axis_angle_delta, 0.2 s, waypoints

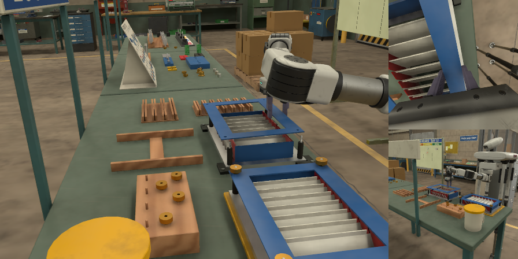R 491 -371 103, -1 0 -100, -100 0 1, 40. Base. Camera 897 719 488, -11 -93 -36, -99 13 -3

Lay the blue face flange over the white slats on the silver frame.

position: -1.3 0.0 0.2; rotation: -0.08 -0.97 -0.22 1.1; gripper: 0.0
base: 0.0 0.0 0.0
